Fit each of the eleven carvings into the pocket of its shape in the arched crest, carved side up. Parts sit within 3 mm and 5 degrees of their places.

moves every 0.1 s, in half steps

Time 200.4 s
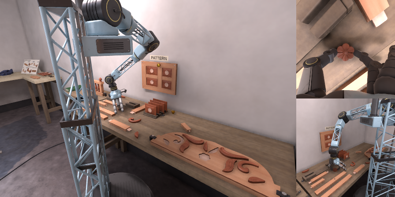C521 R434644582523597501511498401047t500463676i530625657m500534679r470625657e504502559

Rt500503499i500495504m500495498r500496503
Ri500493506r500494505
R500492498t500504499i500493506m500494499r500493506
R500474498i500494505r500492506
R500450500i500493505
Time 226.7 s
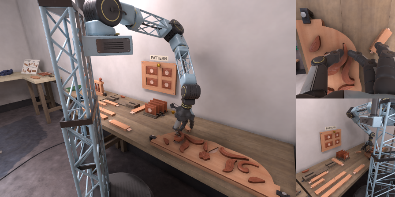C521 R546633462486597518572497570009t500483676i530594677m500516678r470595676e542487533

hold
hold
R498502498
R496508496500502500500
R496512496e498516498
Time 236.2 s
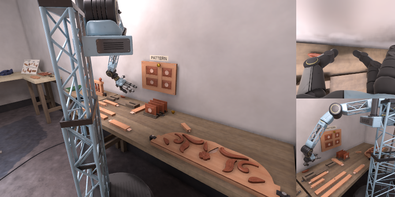C521 R443630657552583521573470439044t500465676i530625657m500533678r470624657e443485575

hold
hold
R500482498
R500464498
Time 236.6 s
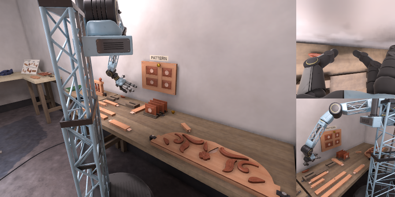C521 R443627657552583522573470439044t500465676i530625657m500533678r470624657e444484575

R502460500
R502474498
R500498500
R500520500
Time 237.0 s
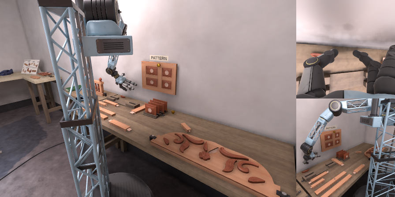C521 R443624657552583522573470439044t500465676i530625657m500533678r470624657e445479576

R500532500e486532497
R500534498
R500520498
R500508498
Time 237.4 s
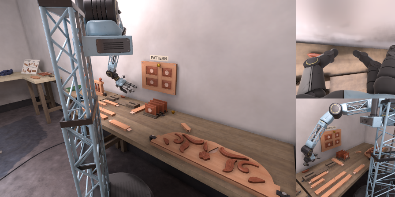C521 R443630657552583522573470439044t500465676i530625657m500533678r470624657e443485575

R500500500500500500500
hold
hold
R500480500
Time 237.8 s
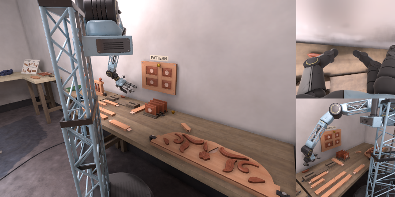C521 R443630657552583521573469439044t500465676i530625657m500533678r470624657e443485575

R500464500
R500462500
R500474498
R500496500
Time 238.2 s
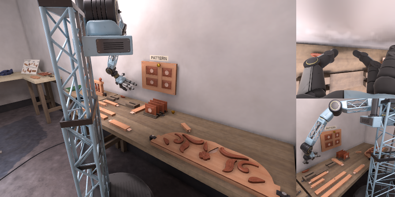C521 R443623658552583522573470439044t500465676i530625657m500533678r470624657e444478576

R500518498
R500534498
R500534500
R500522500
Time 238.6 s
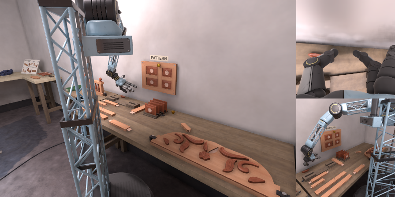C521 R443629657552583521573469439044t500465676i530625657m500533678r470624657e443485575

hold
hold
hold
R502482498
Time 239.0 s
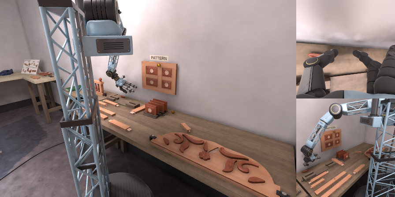C521 R443630657552583521573470439044t500465676i530625657m500533678r470624657e443486575

R502464498
R500460500
R500474498
R500498500
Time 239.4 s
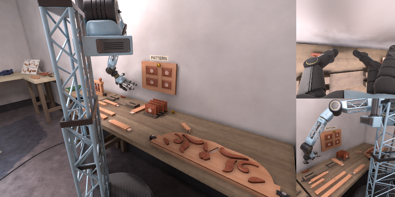C521 R443623657552583522573470439044t500465676i530625657m500533678r470624657e445479576

R500520500
R500532500
R500534500
R500522500
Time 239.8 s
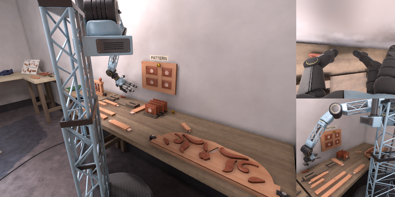C521 R443629657552583521573469439044t500465676i530625657m500533678r470624657e444485575

hold
hold
hold
R500482498
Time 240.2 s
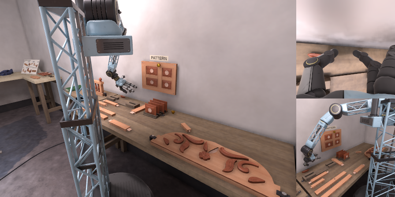C521 R443630657552583521573470439044t500465676i530625657m500533678r470624657e444486575

R500464498e498462506
R502460500
R500474498
R500498500
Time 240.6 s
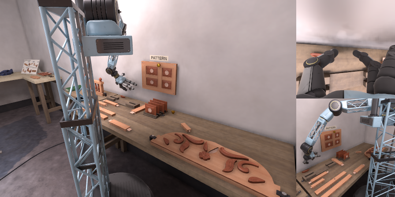C521 R443623657552583522573470439044t500465676i530625657m500533678r470624657e444478576

R500520500
R500532498
R500534498
R500520500
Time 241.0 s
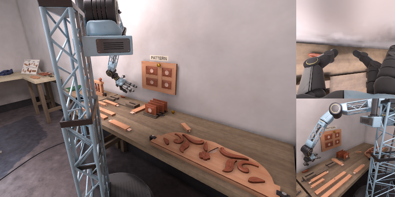C521 R443629657552583521573469439044t500465676i530625657m500533678r470624657e443484575

hold
hold
R500500498
R500498498
R500482498
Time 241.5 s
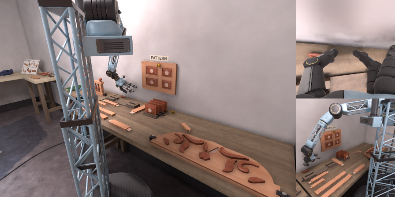C521 R443629657552583521573470439044t500465676i530625657m500533678r470624657e443485575

R500466500
R500462500
R500472500
R502496500
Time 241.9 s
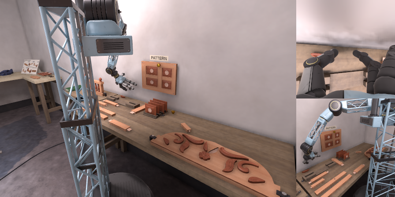C521 R443623657552583522573470439044t500465676i530625657m500533678r470624657e444478576

R502520498
R500534498
R500534500
R500522500
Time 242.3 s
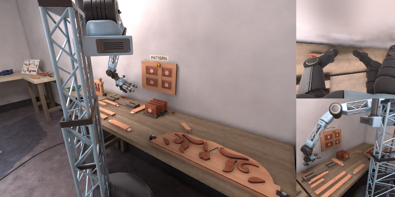C521 R443629657552583521573469439044t500465676i530625657m500533678r470624657e444485575

hold
hold
hold
hold
hold
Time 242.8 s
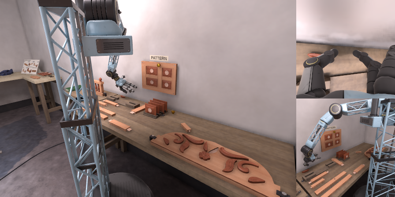C521 R443630657552583521573470439044t500465676i530625657m500533678r470624657e443486575

R500482500
R500464500
R500460500
R500474498
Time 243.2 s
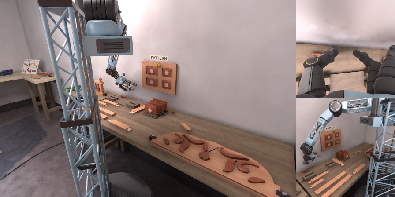C521 R443623657552583522573470439044t500465676i530625657m500533678r470624657e445480576

R502498500
R502520498e488522501
R500532498
R498534500
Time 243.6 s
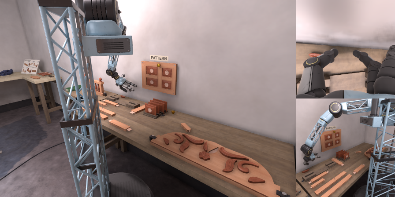C521 R443628657552583521573469439044t500465676i530625657m500533678r470624657e443482576

R500522500
hold
hold
R498498498
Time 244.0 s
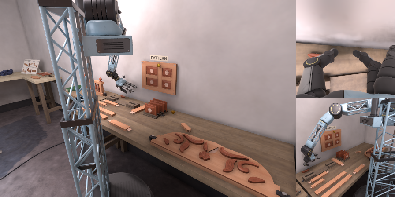C521 R443630657552583521573470439044t500465676i530625657m500533678r470624657e443486575

hold
hold
hold
Re480494501
hold
